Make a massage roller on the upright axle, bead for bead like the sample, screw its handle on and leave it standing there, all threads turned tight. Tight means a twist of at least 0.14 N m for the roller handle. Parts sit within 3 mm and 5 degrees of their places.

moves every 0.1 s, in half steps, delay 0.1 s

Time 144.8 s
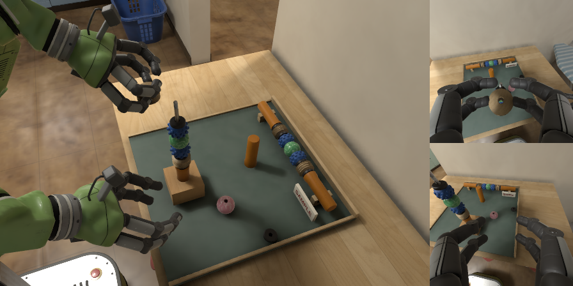C549 R479625322568560542552500415052t518466646i518534647m482534647r482466647e367608271 L477596366579560508510500401016t518519628i518487627m482474630r482526630e374613375

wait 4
L500502500
hold
hold
hold
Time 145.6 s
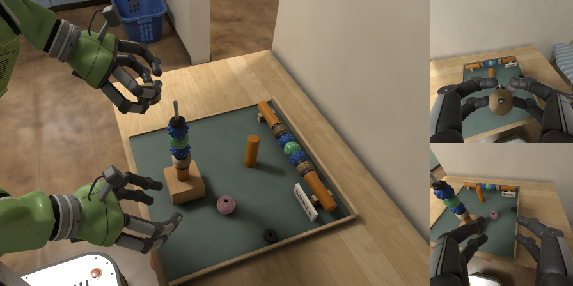C549 R479625322568560542552500415052t518466646i518534647m482534647r482466647e367608272 L477597366579560508510500400016t518519628i518487627m482474630r482526630e374613375

L508498502
L518498503
L530498505
L536500504
L538500505
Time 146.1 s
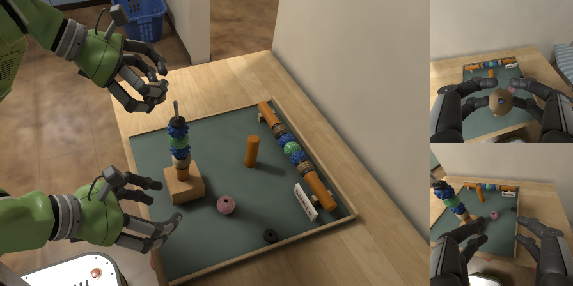C549 R479625322568560542552500415052t518466646i518534647m482534647r482466647e367608272 L481597367579560508510500400016t518519628i518487627m482474630r482526630e377612374

L532500503
L522502502
L512506501
L504512501
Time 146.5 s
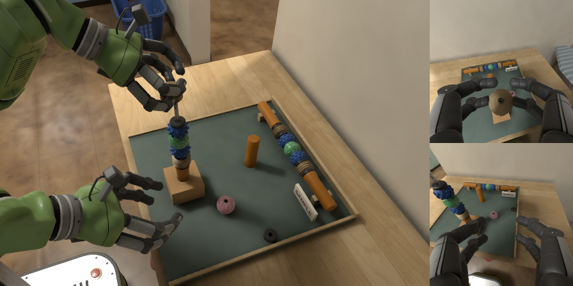C549 R480626322568560542552500415052t518466646i518534647m482534647r482466647e367608272 L487597367579560508510500400016t518519628i518487627m482474630r482526630e383611374

L500514500
L498516499
L498516499
hold
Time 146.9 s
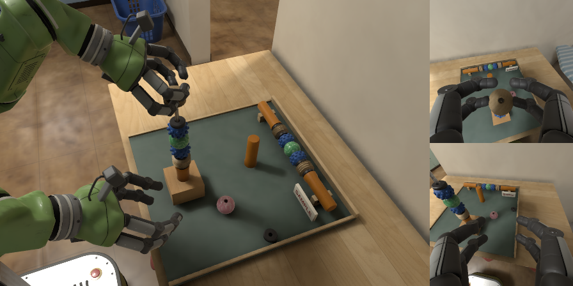C549 R479625322568560542552500415052t518466646i518534647m482534647r482466647e367608272 L489600367579560508510500400016t518519628i518487627m482474630r482526630e382613374

hold
hold
L498516499
L499532502
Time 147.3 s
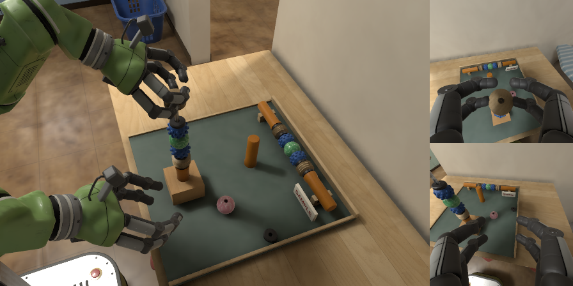C549 R479625322568560542552500415052t518466646i518534647m482534647r482466647e367608272 L489601367579560508510500400016t518519628i518487627m482474630r482526630e381613374

L499542502
L498542501
L498534499
L498524499
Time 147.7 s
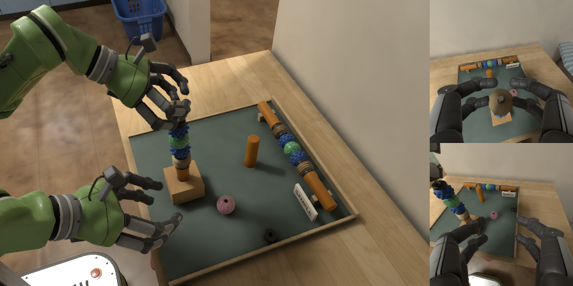C549 R479625322568560542552500415052t518466646i518534647m482534647r482466647e367608272 L489610367579560508510500400016t518519628i518487627m482474630r482526630e378616375

hold
hold
hold
hold
hold
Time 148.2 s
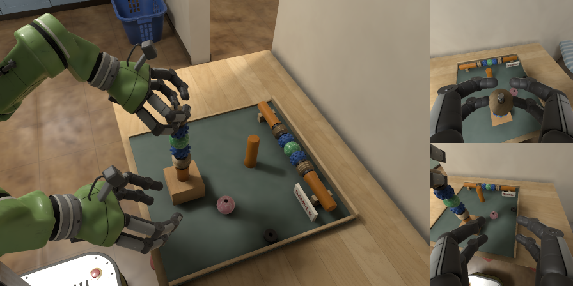C549 R479625322568560542552500415052t518466646i518534647m482534647r482466647e367608272 L489612367579560508510500400016t518519628i518487627m482474630r482526630e376617375

hold
Rt500496502i500503501m500504501r500496501
Rt500486504i500514503m500515503r500485503
Rt500474503i500528502m500528502r500472502
Rt500470500i500530500m500530500r500470500
Rt500476497i500527497m500526497r500474497
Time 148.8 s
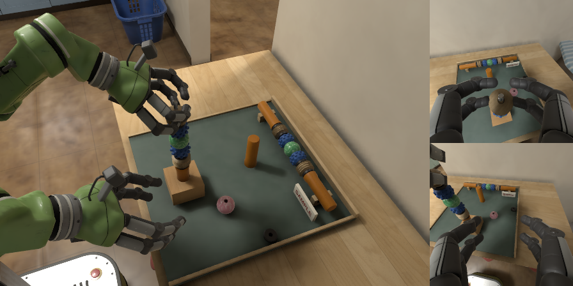C549 R479625322568560542552500415079t518452650i518547650m482548650r482452650e367608272 L489612367579560508510500400016t518519628i518487627m482474630r482526630e376617375

Rt500485497
Rt500491498r500492498
Rm500503499
Rt500501500i500500499m500499500r500501500
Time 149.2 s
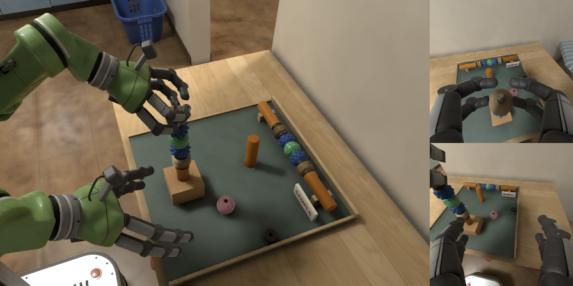C549 R479625322568560542552500415126t518426647i518573647m482573647r482427647e367608272 L489612367579560508510500400016t518519628i518487627m482474630r482526630e376617375

Rt500513500i500494500m500494500r500507500 L500500500t500502501i500497502m500507498r500493498
Ri500488500m500488500r500512500e505510504 Lt500507502i500490503m500501499r500499499
Rt500510499i500488500m500489500r500511500e506516502 Lt500512503i500483504m500495501r500505501e500498500
Rt500507499i500489499m500490499r500510499 Lt500511502i500484503m500493501r500507501
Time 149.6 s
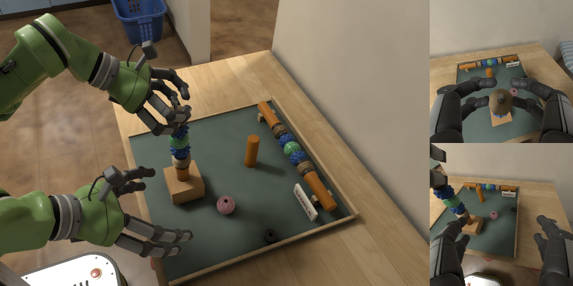C549 R479625322568560542553500415116t518435647i518568647m482567647r482434647e367609272 L489612367579560508510500400021t518521629i518484628m482474630r482526630e376617375

Rt500506500i500489500m500489500r500511500e506514502 Li500489502m500493501r500507501e500498500
Rt500505500i500489500m500489500r500511500 Lm500496501r500504501
Rt500505500i500488500m500488500r500512500 Lm500499500r500501500
Rt500507500i500488497m500489497r500511497
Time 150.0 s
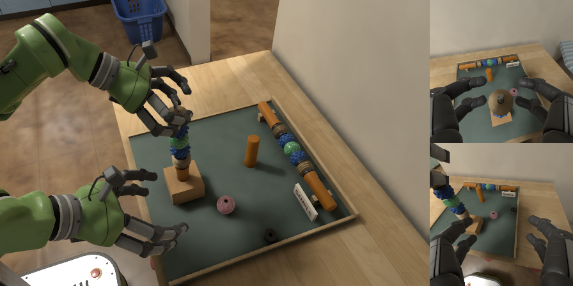C549 R479625322568560542552500415096t518443647i518555647m482555647r482445647e368612272 L489612367579560508510500400047t518532631i518469631m482468631r482532631e376616375

Rt500508499i500488492m500489492r500511492 L487498500
Rt500508500i500487487m500488487r500512487 L471498500
R507506504499500502500t500509497i500488487m500488487r500512487e500498500 L451500504e456510508
R522514511t500509494i500491491m500490491r500510491 L433504514
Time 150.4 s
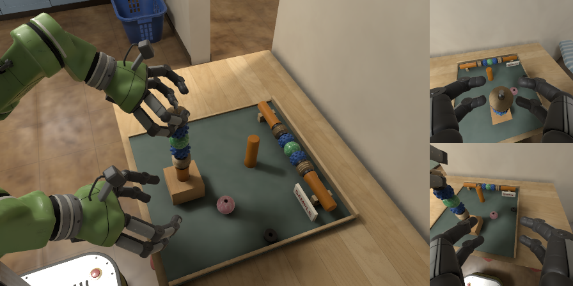C549 R480626322568560542552500415069t518452646i518537640m482538640r482462640e368612272 L486612367579560508510500400048t518533631i518468631m482467631r482533631e374616375

R544528519497500503500t500509490i500497496m500496496r500503496 L425514534
R563542527496502505500t500511487i500498499m500497499r500502499 L427524556500498500500
R578552531496502507500t500511490m500499499r500501499 L435532571
R586556534494502507500t500508499i500491497m500491497r500509497 L442536577500496500500
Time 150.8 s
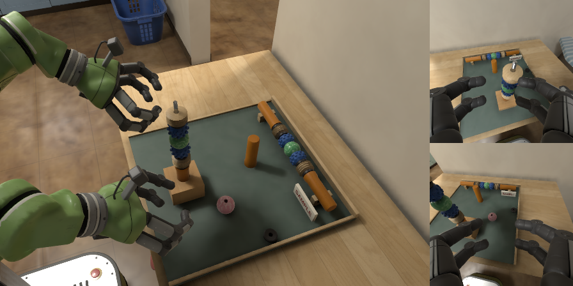C549 R486630325567562542553500415050t518463639i518529631m482529631r482470631e377615275 L474613372580560508510500400048t518533631i518468631m482467631r482533631e358618378

R589560537493500508500t500496504i500499500m500499500r500501500 L446540578500496500500
R587562536495500509500t500499498i500501500 L448542577500494500500
R588562534495498509500t500500496 L454538566500494500500
R586562534494498507500t500504495 L461532553502494501500
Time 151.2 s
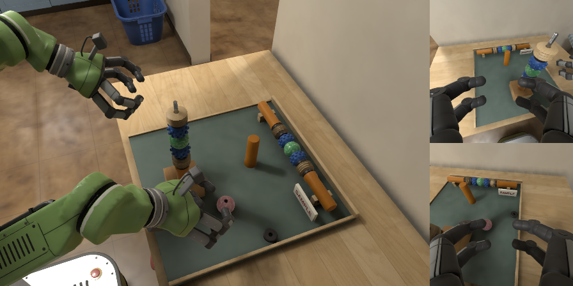C549 R505644333563568539552501415042t518468635i518526630m482526630r482474630e397620281 L461622389579560510512500401048t518533631i518468631m482467631r482533631e342617372

R586562534493496508500t500501500i500496499m500496499r500504499 L472524540
R586564534493496508500t500501500i500501500m500501500r500500499 L482516526500496500500
R578562531495498509500t500501500i500501500r500499500 L490508514
R567562526496498507500 L494504505
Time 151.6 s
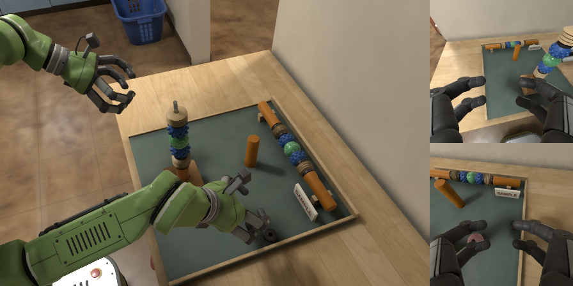C549 R523657340557573537554500416039t518471631i518526630m482526630r482474630e416621289 L455627398579560512515500401048t518533631i518468631m482467631r482533631e337616364

R547554518496498505500
R524542509
R508528502498500501500
R500518500
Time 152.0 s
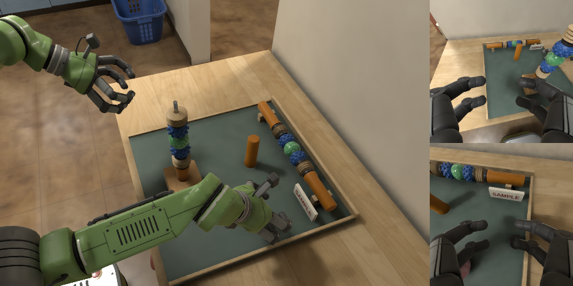C549 R534668344553576536555501417040t518472631i518528630m482528631r482472631e428620294 L454628399579560513516500401048t518533631i518468631m482467631r482533631e337615364

hold
R498504499
hold
hold
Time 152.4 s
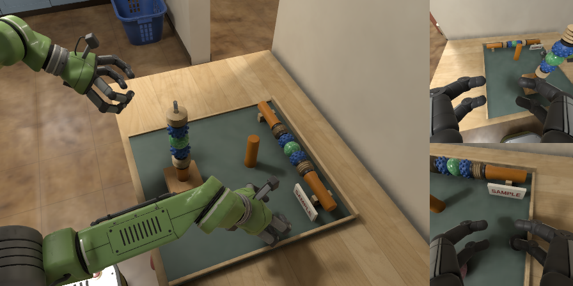C549 R534671344553577535555500417040t518472631i518528630m482528631r482472631e429620294 L454628399579560513516500401048t518533631i518468631m482467631r482533631e337615364

hold
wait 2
R499498498 L496498499
hold
hold
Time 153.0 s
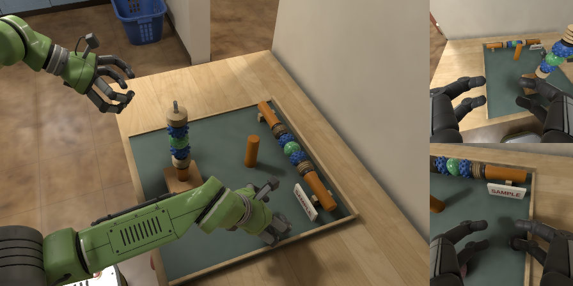C549 R534671344553577535555500417040t518472631i518528630m482528631r482472631e429620294 L454628399579560513516500401048t518533631i518468631m482467631r482533631e337615364

hold
R490506499e492492498 Le496486499
R484516499
R482524499
R485524500
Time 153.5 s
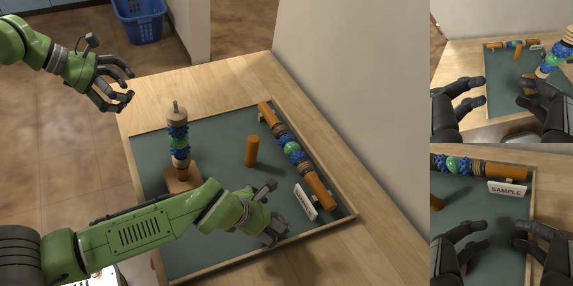C549 R533672344553577535555500417040t518472631i518528630m482528631r482472631e428619294 L454627399579560513516500401048t518533631i518468631m482467631r482533631e336613364

R494514500
hold
R498508499502500501500
R499508502
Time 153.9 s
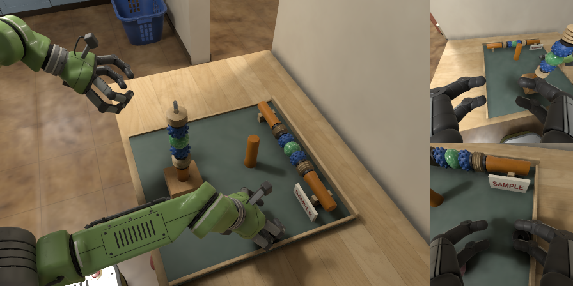C549 R531675344554577535555500417040t518472631i518528630m482527629r482472631e427620293 L454628399579560513516500401048t518533631i518468631m482467631r482533631e336614364

R500508506m500502502
R502508515m500502503
R505508524 L500500500
R507508531
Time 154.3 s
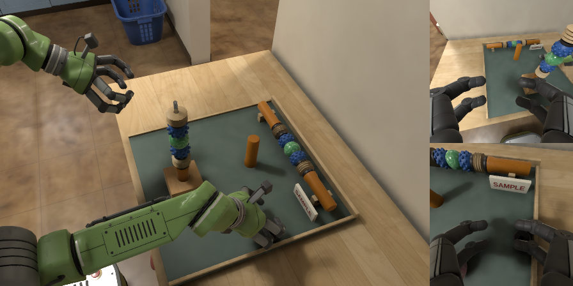C549 R532675345554576535555500416040t518472631i518528630m482527629r482472631e427620294 L454628399579560513516500401048t518533631i518468631m482467631r482533631e336614364

R509508534m500502503
R507508533m500502503
R508502529
R507498525
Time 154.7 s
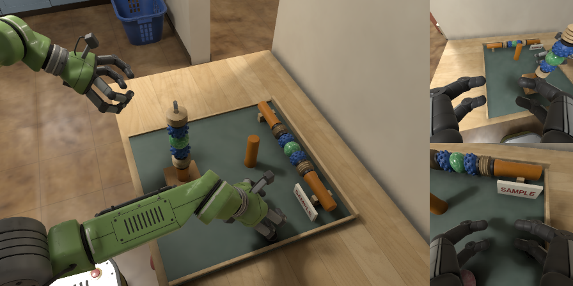C549 R533676352553577535555500416040t518472631i518528630m482529632r482472631e431619297 L454628399579560513516500401048t518533631i518468631m482467631r482533631e336614364

R502498515
Rm500499499
hold
Rm500498498
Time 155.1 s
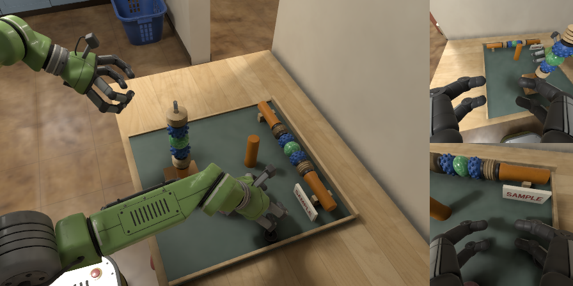C549 R535676355553577536555500417040t518472631i518528630m482530632r482472631e433618299 L454628399579560513516500401048t518533631i518468631m482467631r482533631e336614364

Rm500499499
hold
hold
R501498498
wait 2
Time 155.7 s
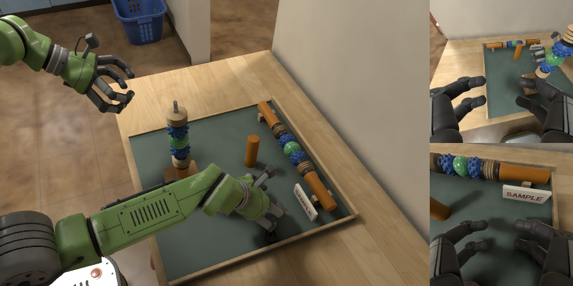C549 R535676355553577536555501417040t518472631i518528630m482528631r482472631e433618299 L454628399579560513516500401048t518533631i518468631m482467631r482533631e336614364

hold
R499482498
R499468496501500496500
R503466490504500493500
R506476485508500488500
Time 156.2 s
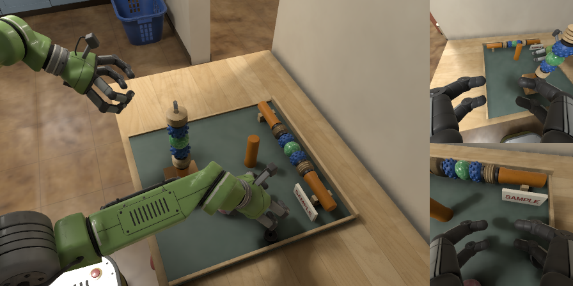C549 R535674355554576536555501417040t518472631i518528630m482528631r482472631e432618298 L454628399579560513516500401048t518533631i518468631m482467631r482533631e336614364

R511484478511500483500
R511490476514500479500
R509494478512500481500
R505496485508500486500
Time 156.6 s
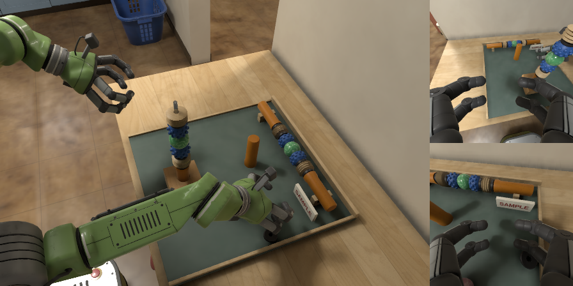C549 R537669351562567541555501417040t518472631i518528630m482528631r482472631e428620295 L454628399579560513516500401048t518533631i518468631m482467631r482533631e336614364

R503502490505500491500
R501504496504500495500
R499504498
hold
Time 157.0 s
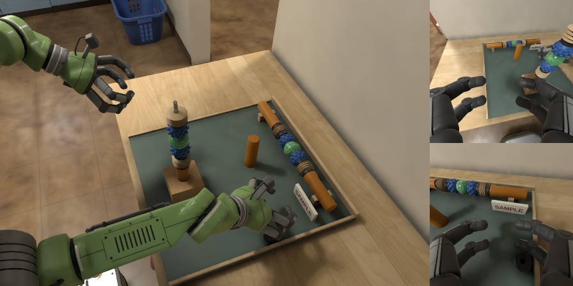C549 R538669349566561544555500417040t518472631i518528630m482528631r482472631e426622293 L454628399579560513516500401048t518533631i518468631m482467631r482533631e336614364

hold
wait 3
R498498501
hold
hold
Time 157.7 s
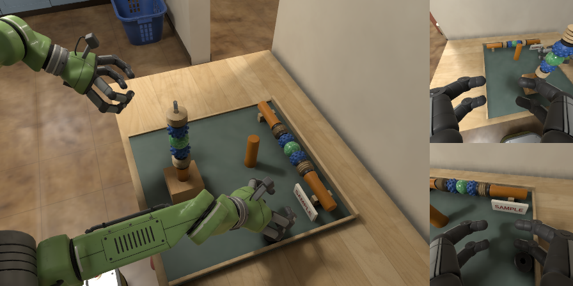C549 R538669349566560544555500417040t518472631i518528630m482528631r482472631e426622293 L454628399579560513516500401048t518533631i518468631m482467631r482533631e336614364

hold
R497498497500494500500
R495498494498488501500
R496496493494480505500
R496494493494472507500
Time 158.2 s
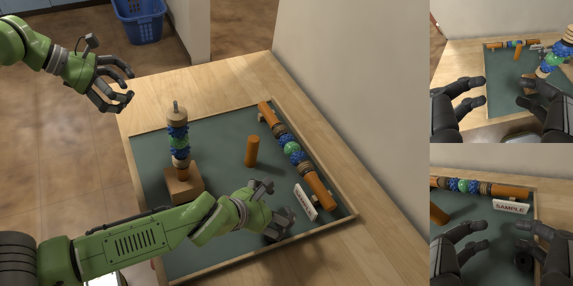C549 R538669349565561546557500418040t518472631i518528630m482528631r482472631e426622293 L454628399579560513516500401048t518533631i518468631m482467631r482533631e336614364

R496494493494466507500
R492496491493464508500
R493492490491464508500
R493492490491464508500
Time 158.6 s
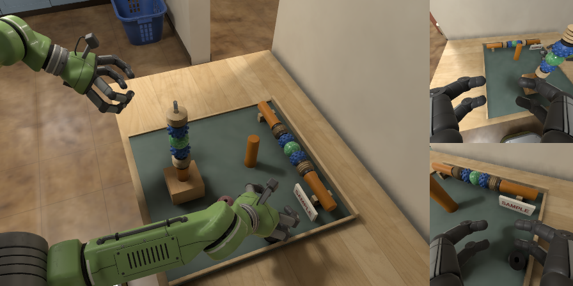C549 R537669348550566556575500433040t518472631i518528630m482528631r482472631e431620292 L454628399579560513516500401048t518533631i518468631m482467631r482533631e336614364

R492492491491464508500
R492492491490464505500
R491492489488464505500
R491492489488462505500
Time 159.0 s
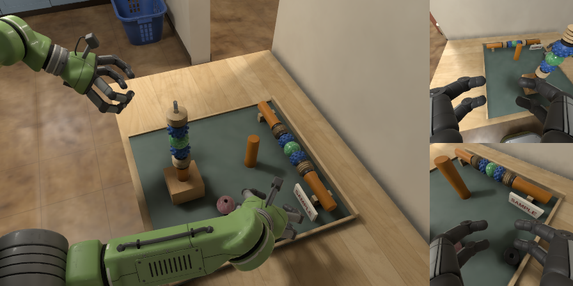C549 R535668346532572562589500454040t518472631i518528630m482528631r482472631e440616292 L454628399579560513516500401048t518533631i518468631m482467631r482533631e336614364

R490492491488462505500
R490492491489464503500
R490492491489466503500
R491492489487464502500
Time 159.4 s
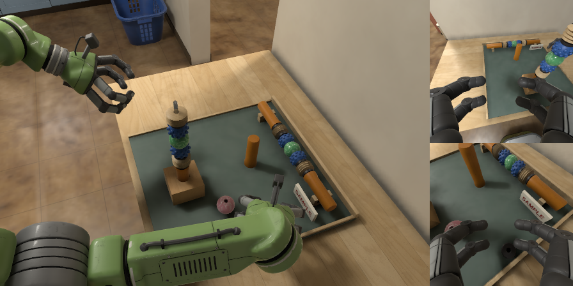C549 R533667344516577562597500476040t518472631i518528630m482528631r482472631e448611292 L454628399579560513516500401048t518533631i518468631m482467631r482533631e336614364

R493494490485464502500
R493498490485466500500
R492504491487468500500
R494510492489472501500
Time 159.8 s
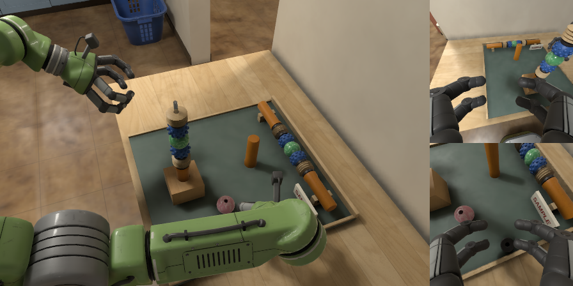C549 R531666342498583556600499504040t518472631i518528630m482528631r482472631e456606293 L454628399579560513516500401048t518533631i518468631m482467631r482533631e336614363

R495516494492480500500
R497520497494488498500
R497518497496494499500
R496512499
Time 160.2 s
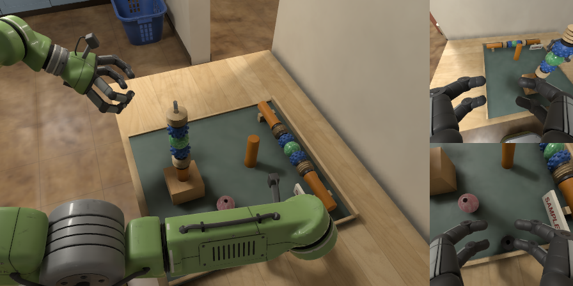C549 R530669341490586550598500518040t518472631i518528630m482528631r482472631e461602295 L454628399579560513516500401048t518533631i518468631m482467631r482533631e336614363

R498506499
hold
hold
hold
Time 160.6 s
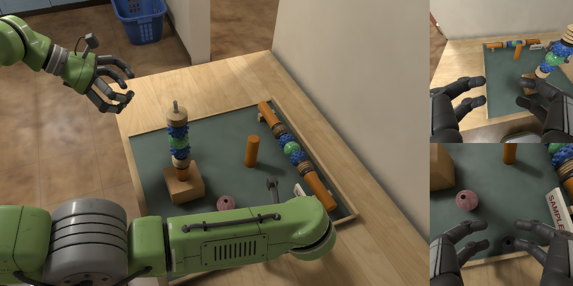C549 R530672340490587549598500520040t518472631i518528630m482528631r482472631e462602295 L454628399579560513516500401048t518533631i518468631m482467631r482533631e336613363

R500494500496498499500
R502490501490496497500
R506482502483494495500
R508480500481492494500
R510484501483494495500
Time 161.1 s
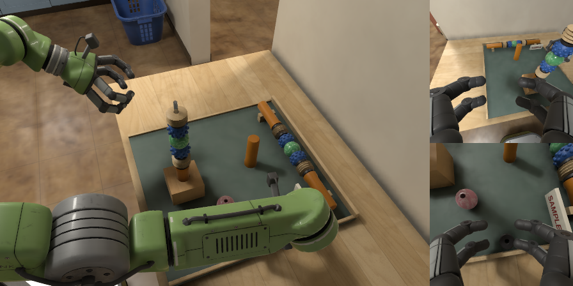C549 R531671340490589545598500522040t518472631i518528630m482528631r482472631e462601297 L454628399579560513516500401048t518533631i518468631m482467631r482533631e336614363

R508496500486496498500
R502510501490496499500
R501518498
R499518498
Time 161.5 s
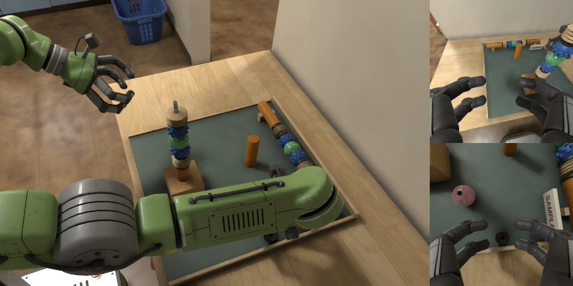C549 R533669340491593534597500526040t518472631i518528630m482528631r482472631e465598300 L454628399579560513516500401048t518533631i518468631m482467631r482533631e336613363

R500512500
hold
hold
hold
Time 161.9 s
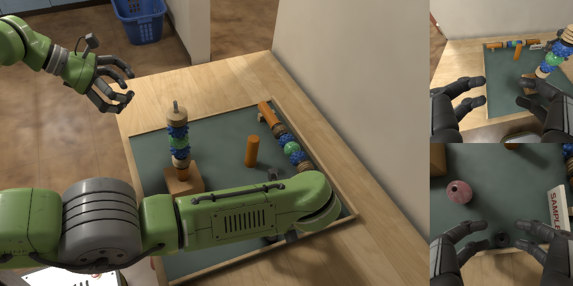C549 R533673340490594533596501527040t518472631i518528630m482528631r482472631e466598300 L454628399579560513516500401048t518533631i518468631m482467631r482533631e336613363

hold
R498514499
R498528499
R496532499
R498522499499500498500
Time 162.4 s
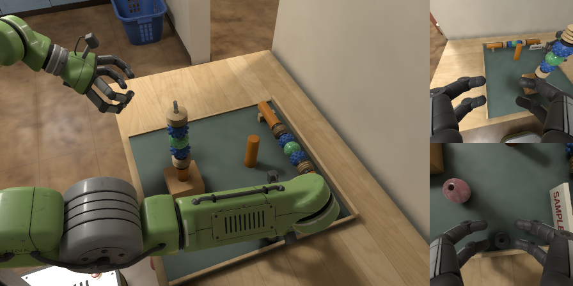C549 R533674340490594533596500527040t518472631i518528630m482528631r482472631e466598300 L454628399579560513516500401048t518533631i518468631m482467631r482533631e336613363

R496512499
R498504499
Rr500501500
hold
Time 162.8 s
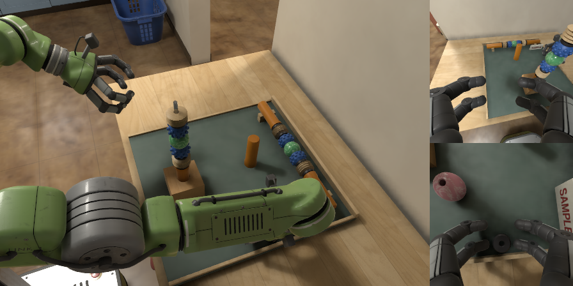C549 R533678340491594533596500527040t518472631i518528630m482528630r482471630e467599301 L454628399579560513516500401048t518533631i518468631m482467631r482533631e336613363

Rt500503500i500498500m500497500r500503500
Rt500508500i500492500m500495500r500508500
R496502499502502501500t500505500i500490500r500511500
Ri500495500m500495500r500505500
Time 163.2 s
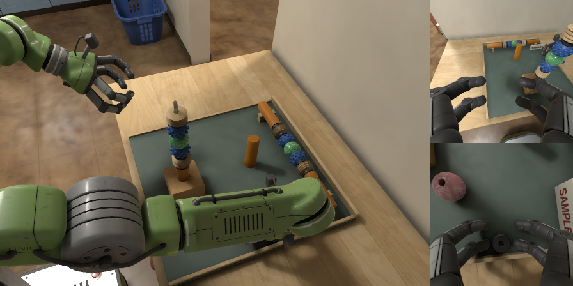C549 R533678340491594532596500527035t518475631i518526630m482526630r482473630e467598301 L454628399579560513516500401048t518533631i518468631m482467631r482533631e336614364

R496502499t500501500i500496500m500495500r500504500
Rm500500501r500500501
Rt500502500m500501500
Rt500503500
Rt500500499i500498499m500496499r500503499
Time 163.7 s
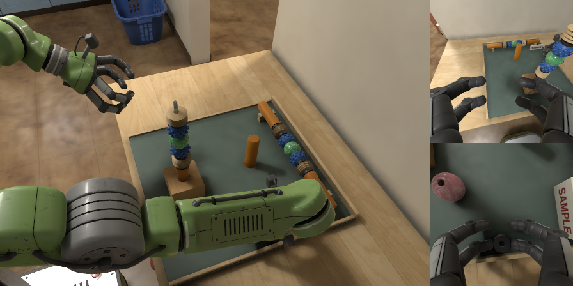C549 R533678340492594533597499526023t518479631i518519630m482524630r482479630e467599301 L454628399579560513516500401048t518533631i518468631m482467631r482533631e336614363

Rt500500499i500496499m500495499r500504499
Rt500501499i500496499m500494499r500505499
Ri500497499
Rm500495499
hold
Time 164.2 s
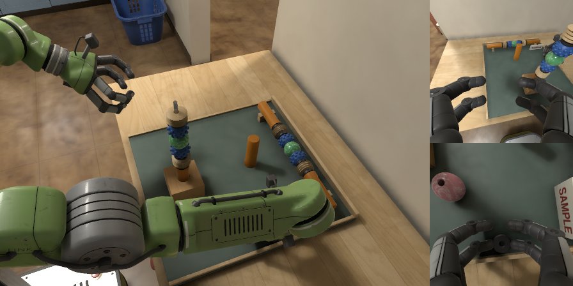C549 R533678340492594533597499526017t518481630i518515629m482522630r482479630e467599301 L454628399579560513516500401048t518533631i518468631m482467631r482533631e336614363

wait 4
R496500499
R496488499
R496472501
R493446502500504500500
R488426505500508500500
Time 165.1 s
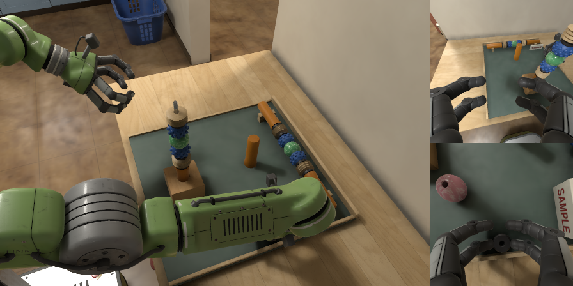C549 R533676340492594533597500526017t518481630i518514629m482522630r482480631e466599300 L454628399579560513516500401048t518533631i518468631m482467631r482533631e336614363

R481406509500512500500e470504497
R476394512500514500500
R471386514499516502500
R466388515501518502500
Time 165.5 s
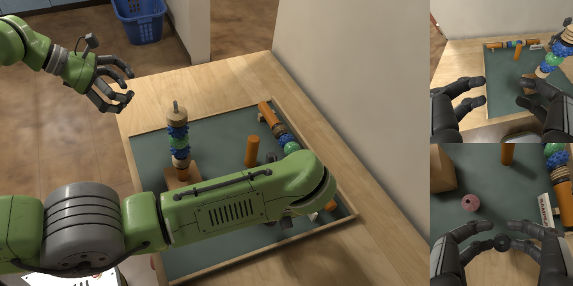C549 R530659342495594534598499518017t518481630i518514629m482522630r482480631e459600300 L454628399579560513516500401048t518533631i518468631m482467631r482533631e336613363

R462388516501518502500
R458392517499516502500
R452394521499514502500
R446400528499514502500
